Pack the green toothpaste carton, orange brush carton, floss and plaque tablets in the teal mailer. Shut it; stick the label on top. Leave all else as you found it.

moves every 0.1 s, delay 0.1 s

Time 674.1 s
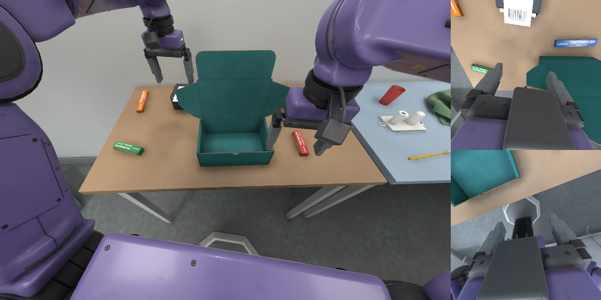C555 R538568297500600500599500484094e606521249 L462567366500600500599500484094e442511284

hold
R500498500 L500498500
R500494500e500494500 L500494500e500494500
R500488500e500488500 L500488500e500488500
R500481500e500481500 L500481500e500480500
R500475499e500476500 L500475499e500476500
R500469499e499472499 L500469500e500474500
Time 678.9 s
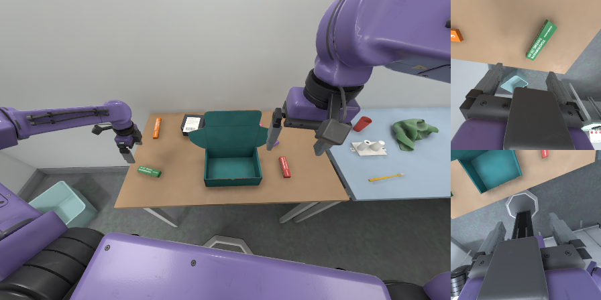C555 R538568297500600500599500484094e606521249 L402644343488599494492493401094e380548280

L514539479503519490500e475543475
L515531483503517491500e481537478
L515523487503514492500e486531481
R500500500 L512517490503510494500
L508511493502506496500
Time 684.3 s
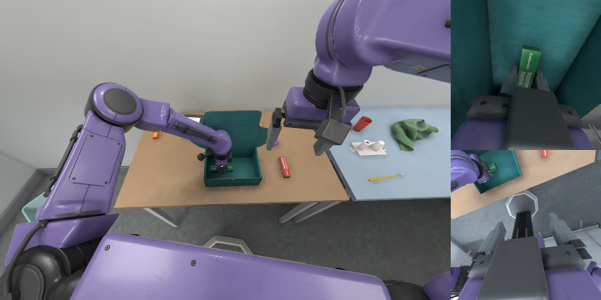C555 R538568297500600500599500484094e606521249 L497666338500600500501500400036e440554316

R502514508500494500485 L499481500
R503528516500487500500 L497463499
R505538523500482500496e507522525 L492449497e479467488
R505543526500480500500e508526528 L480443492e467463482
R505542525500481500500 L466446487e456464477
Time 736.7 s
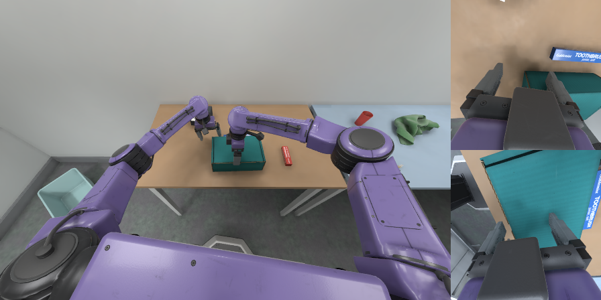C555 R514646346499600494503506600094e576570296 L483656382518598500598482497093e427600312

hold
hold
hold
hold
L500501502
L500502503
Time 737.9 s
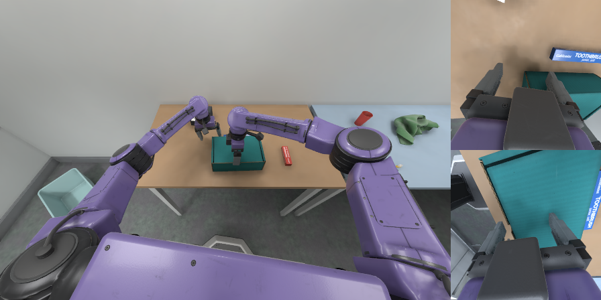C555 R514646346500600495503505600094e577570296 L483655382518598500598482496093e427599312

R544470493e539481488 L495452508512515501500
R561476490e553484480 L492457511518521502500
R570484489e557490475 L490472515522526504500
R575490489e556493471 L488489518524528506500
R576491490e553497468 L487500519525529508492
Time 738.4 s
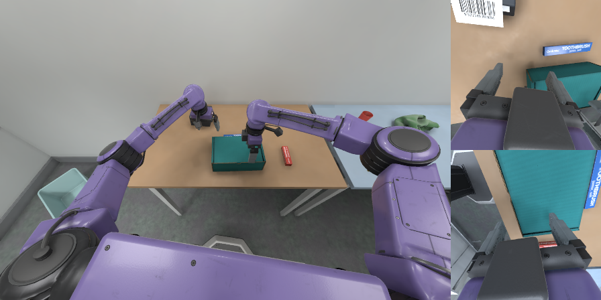C555 R538637342500600494503506600094e597564288 L480640387517596520593491463093e419597311

R576490489 L486505517525529510500
R575489488 L486506515526529511490
R572491488 L485507512526528513500
R565493490e533502466 L485508510525527515488e476509483
R551496493 L484509510525526517500e478509484
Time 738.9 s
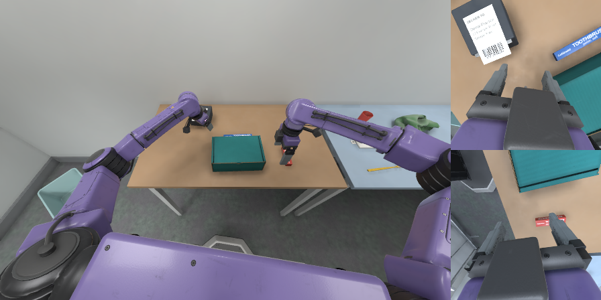C555 R566633337499600494503506600094e615563272 L474642393517588545572520434063e409600306

R535498495 L484510510525525519489e480508484
R519499497 L484510510525523520500e481506485
L485509510524522522489e484504487
L486509511524521523500e487504489
R501499500 L486508512524520524492e490505490
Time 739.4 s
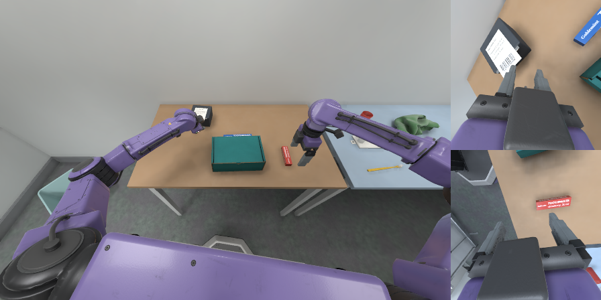C555 R578632335500600493503507600094e619565267 L468646398514571569535561429041e401603300

L487509511522517524500e492504492
L489507510520514523497e495504493
R500500500 L491505507515510518500
L494504504511507513500
hold
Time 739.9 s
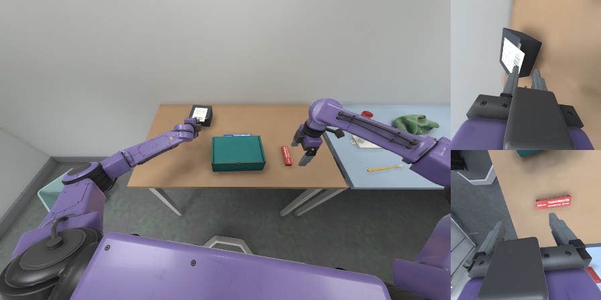C555 R578632335500600493503507600094e619564267 L463650402512552585496585448030e399604297

L499501501
hold
hold
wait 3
L499499499
hold
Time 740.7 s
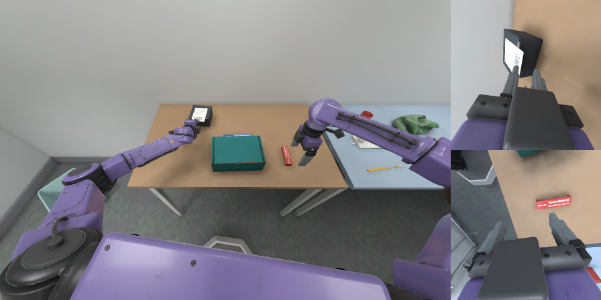C555 R578632335500600493503507600094e619564267 L463650403512550586493587450030e399604297

L499499499
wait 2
L501499503
L501499506
L502499511500499500500
L502500515
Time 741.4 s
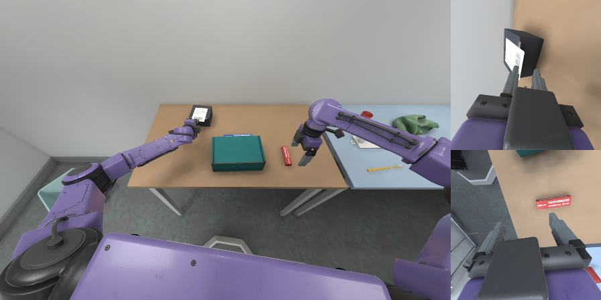C555 R578632335500600493503507600094e619564267 L463649404512550586493587450030e400604298

L503500519
L503500519
L502499517
L501499512500500500486
L500496507
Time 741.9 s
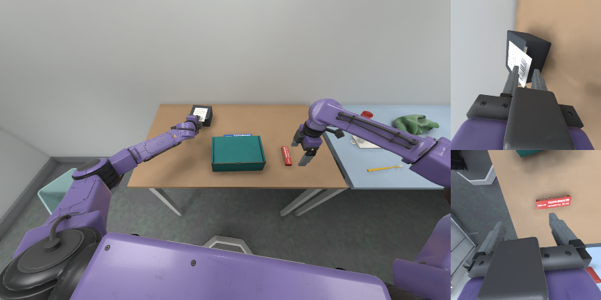C555 R578632335500600493503507600094e619564267 L464649411511550586494587450023e405604302

L500494502500500500477
L500492502
L499498501
L499500500
Le500503499
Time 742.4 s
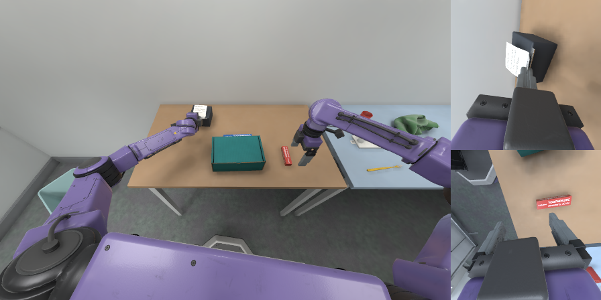C555 R578632335500600493503507600094e619565267 L464646412511550586494587451000e404602302

L499497499
L500493498
L500486495
L499479493
L498471491
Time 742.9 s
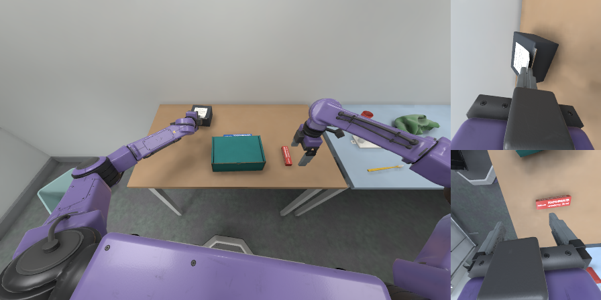C555 R578632335500600493503507600094e619564267 L464644411511550586494586450000e403601301

L499466491
L499464490
L499465490e489489497
L499470491e491493496
L500478493
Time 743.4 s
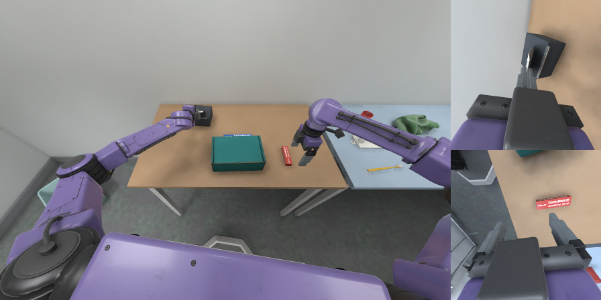C555 R578632335500600493503507600094e619564267 L464630407511550586494587450000e398597300

L499487496
hold
L500498500
hold
hold
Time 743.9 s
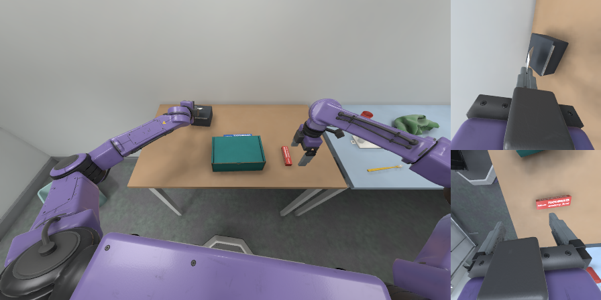C555 R578632335500600493503507600094e619564267 L463625406511550586494586450000e397596300

hold
L507500494500499500500
L515501486
L529502472501498500500
L541502461501497500500e511514502
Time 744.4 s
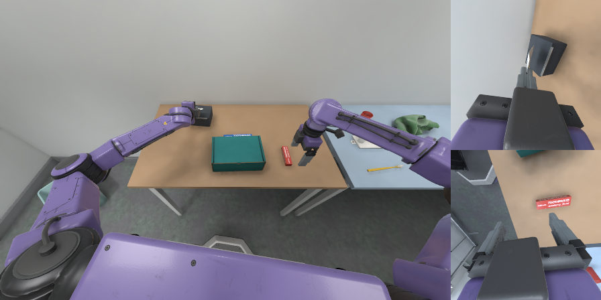C555 R578632335500600493503507600094e619564267 L468625402510550586494587450000e398597300

L549501453501496500500e518518504
L553498450501496500500e524521506
L553497449501496500500e529521507
L554495448501496500500e535523508
L554497448500496500500e540525507
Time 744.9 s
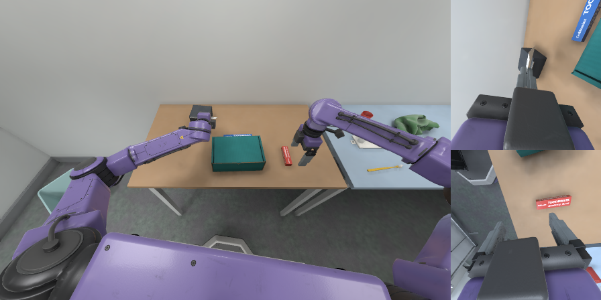C555 R578632335500600493503507600094e619564267 L488625381505549587497587451000e408605302

L554499448500496500500e546527504
L553503448501496500500e549525503
L552506449501496500500e550518504
L547508454501497500500e546510505
L540510461501497500500e541507503
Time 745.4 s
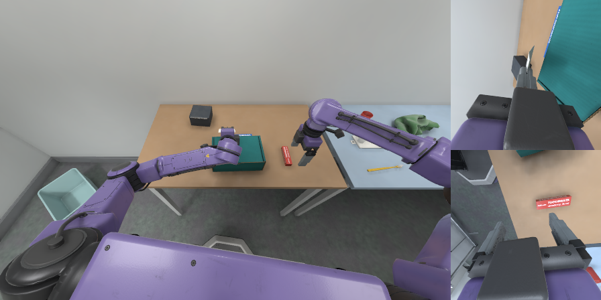C555 R578632335500600493503507600094e619564267 L510626359501548588500588452000e427614304

L526514473e527505500
L513518484e513501501
L504521490e502496503
L500521491e499496503
L500521491e498496503
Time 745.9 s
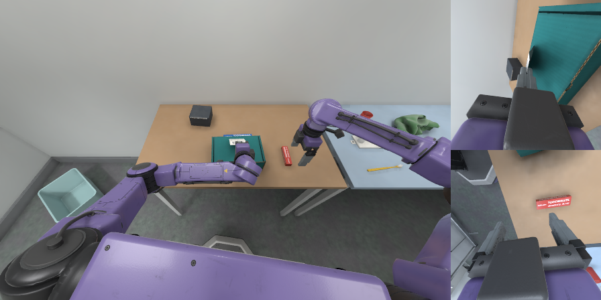C555 R578632335500600493503507600094e619564267 L517634350499547588501588453000e433614304

L500521490e499495503
L500521491
L500521493
L500518495
L500513497499500500500e501497503
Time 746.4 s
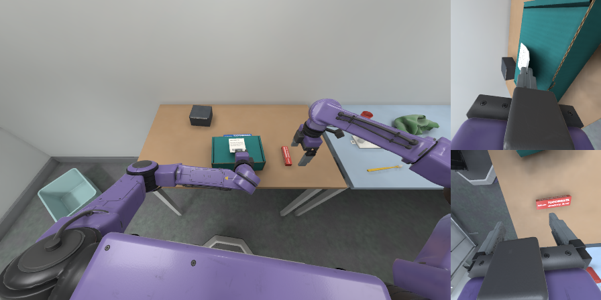C555 R578632335500600493503507600094e619565267 L516642347499547588501588453000e433614305

L500506500496500500500e500492506
L500499502491500500512e499488508
L500497503483500500500
L500497503476500499509
L500499503470500499500
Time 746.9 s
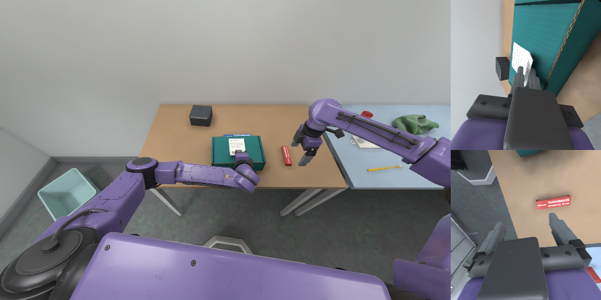C555 R578632335500600493503507600094e619564267 L516643348499561579501579439020e433610307

L500501503465500498509e502492505
L500502504462501498500
L500503504461501498509e510493505
L500504504461500498500e515491506
L500506502462500498508e519492505
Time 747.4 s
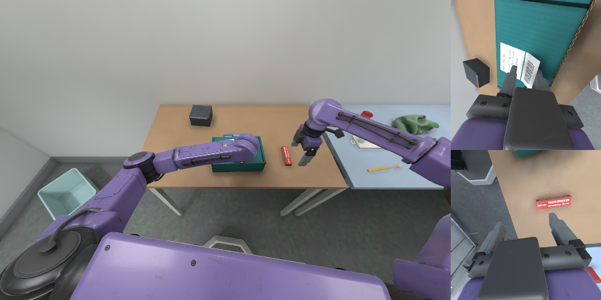C555 R578632335500600493503507600094e619564267 L516644350499593537501537407037e436606310

L501507499465500498500e520491505
L501507497470500498500e519493504
L501506496478500499500e515495502
L500505496485500499500
hold
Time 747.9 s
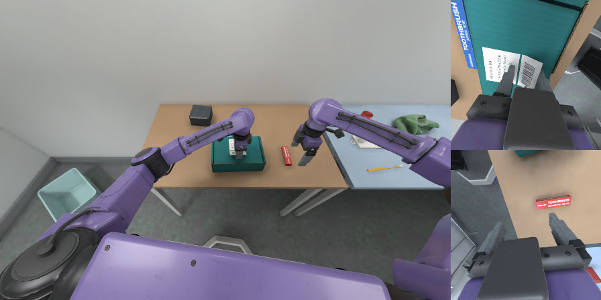C555 R578632335500600493503507600094e619564267 L517647349500600497501497400046e443603311

L500503498496500500500
L500504496
L500504494499500501509
L500504492
L500504492499500500518
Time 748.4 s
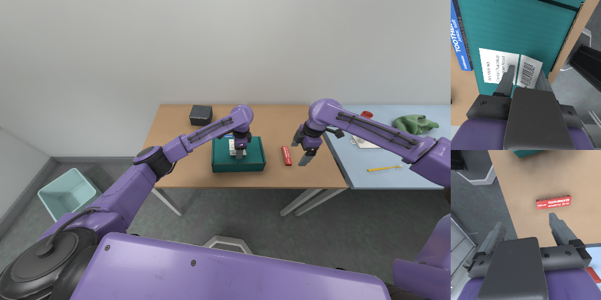C555 R578632335500600493503507600094e619564267 L517646348500600495501495400055e443603311

L499504495
L499503497499500500500
L499498498502500501500
L499493498505500501500
L499489499507500501500
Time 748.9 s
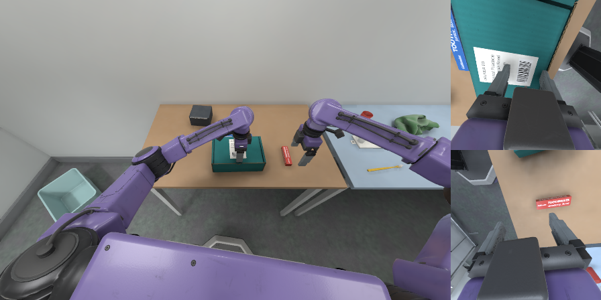C555 R578632335500600493503507600094e619564267 L517646346500600496501496400064e442602311

L500488499508500500500e496499501
L500492500
hold
hold
hold
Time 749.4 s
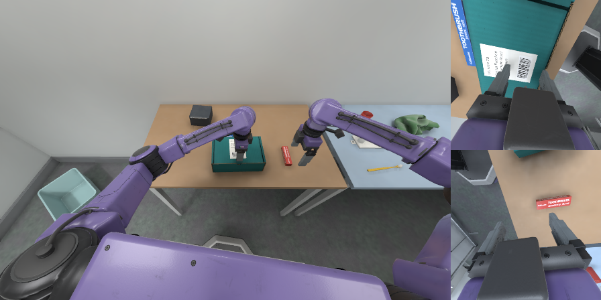C555 R578632335500600493503507600094e619564267 L517643346500600504501504400064e440602311

L500500499500500500460
L500500499500500500460
L499500499500500500460
L499500500500500500477
hold
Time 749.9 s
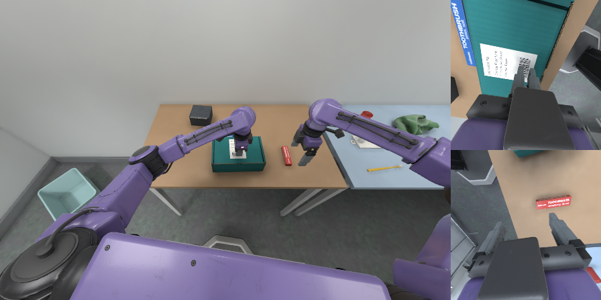C555 R578632335500600493503507600094e619564267 L516643346500600504501504400000e440602311

hold
hold
L500502501
L500506501501500500500
L500510502
L500513503502500500500
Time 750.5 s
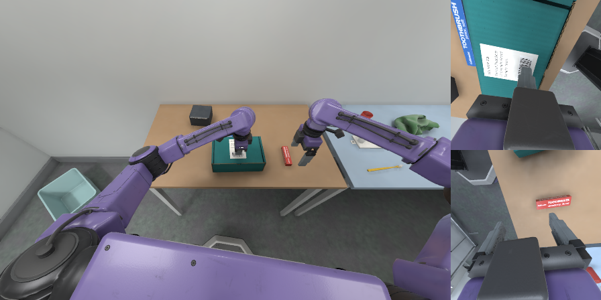C555 R578632335500600493503507600094e619564267 L516644347500600505501505400000e440603311

L500513503
L500511502
L500507501
L499504501
L499498502e502501500
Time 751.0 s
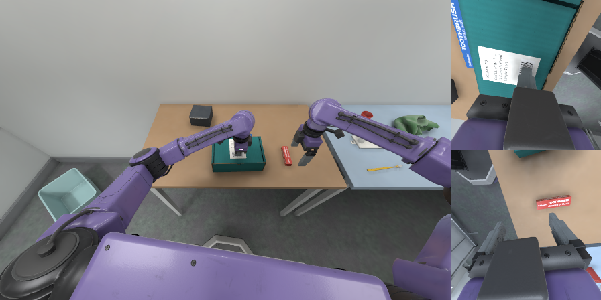C555 R578632335500600493503507600094e619564267 L517647348500600506501506400000e440604311

L499492507e503498501
L499489523e510493503
L498489538e517488505
L498495548e523486505
L498502547e525487504
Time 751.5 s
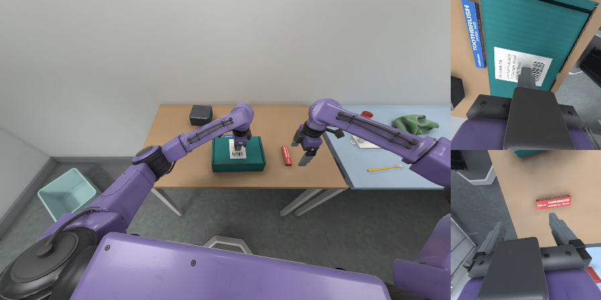C555 R578632335500600493503507600094e619564267 L516644358500600506501506400000e445601312

L499509534e519492501
L499512519e511498499
L499510507
L499505502501500500500
hold
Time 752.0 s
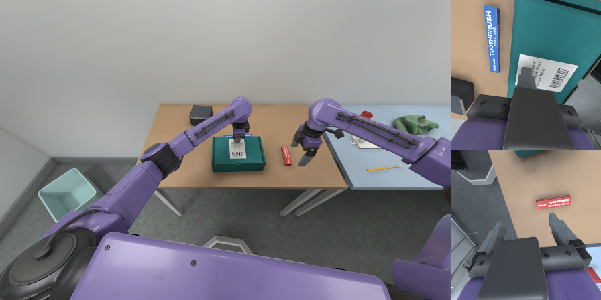C555 R578632335500600493503507600094e619565267 L516647367500600506501506400000e450599312

hold
L499495501
L499482501
L499460501e499484507
L500439500500500500510e500475508
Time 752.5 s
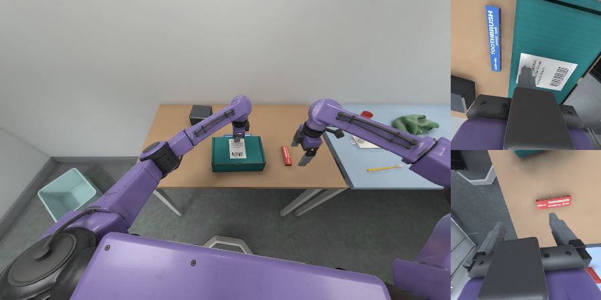C555 R578632335500600493503507600094e619564266 L516642366500600506501506400000e450597312

L500427499500500500506e502468509
L500422499500500500534e503457511
L500422500e502450509
L500422500500500500540e502443507
Re500500500 L500425500500500500540e506445503
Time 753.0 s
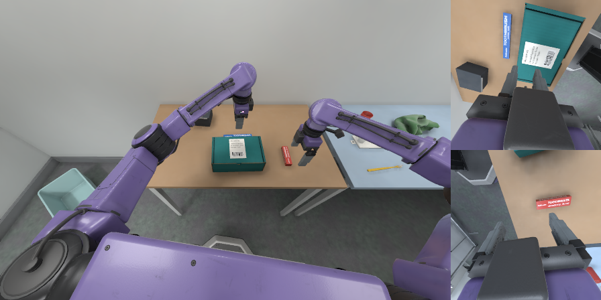C555 R578632335500600493503507600094e619564267 L516610367500600506501506400059e450579316

L500431499500500500535e507448499
L500446499e508460497
L500463500
L500480500
hold
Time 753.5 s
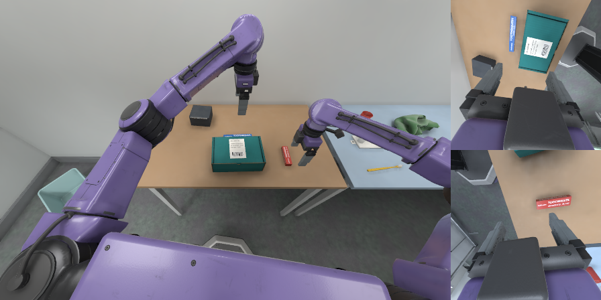C555 R578632335500600493503507600094e619564267 L516589367500600506501506400094e453563316

hold
hold
hold
hold
hold
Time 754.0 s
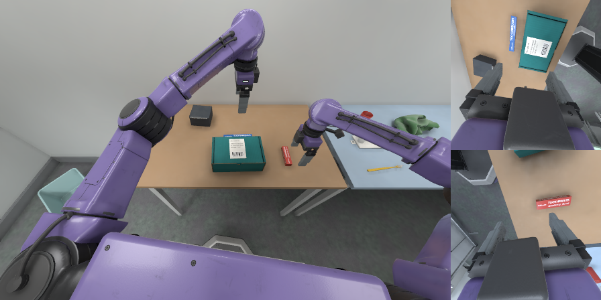C555 R578632335500600493503507600094e619565267 L516588367500600506501506400094e453563316

hold
hold
hold
hold
hold
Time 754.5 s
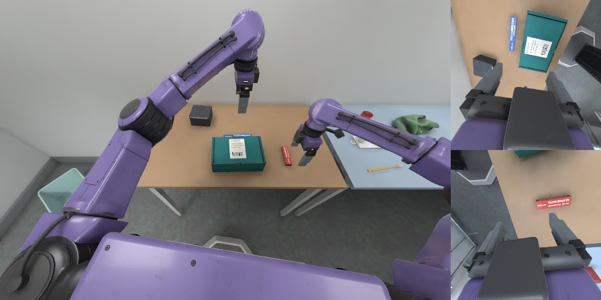C555 R578632335500600493503507600094e619565267 L516588367500600506501506400094e453563316

done
